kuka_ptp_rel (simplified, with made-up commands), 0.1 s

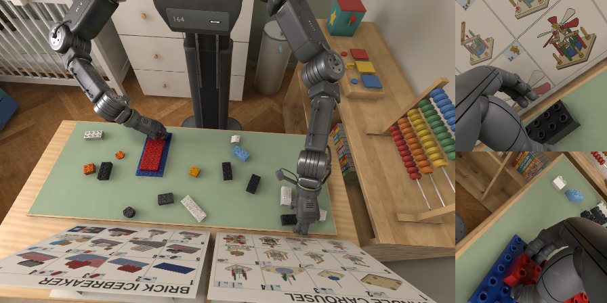R joints 20 52 -50 108 82 -59 -59, 355 -146 34, -1 1 -100, -3 100 1, 29, tips 12 18 104, 20 60 105, 5 60 105, -8 35 47, -18 35 43. L joints 50 40 -59 60 44 -45 30, 640 350 49, 0 -1 -100, -99 -11 0, 55, tips 13 -5 104, 20 -73 105, 5 -73 105, -8 -34 55, -18 -33 50. Torso joints 740. Base. Camera 803 132 700, -51 0 -86, -5 100 3

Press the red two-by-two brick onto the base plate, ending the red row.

R: PTP_REL {A1 0.00, A2 0.05, A3 0.03, A4 0.08, A5 0.01, A6 -0.02, A7 0.04}
R: GRIP(31.8)
R: SET_thumb({thumb_x 0.0, thumb_y -1.2, thumb_z 0.0})
R: SET_index({index_x 0.0, index_y 1.3, index_z 0.0})
R: SET_middle({middle_x 0.0, middle_y 1.3, middle_z 0.1})
L: PTP_REL {A1 -0.22, A2 -0.38, A3 -0.04, A4 -0.70, A5 -0.11, A6 0.57, A7 -0.13}
L: GRIP(42.7)
L: SET_thumb({thumb_x 0.0, thumb_y 0.9, thumb_z 0.0})
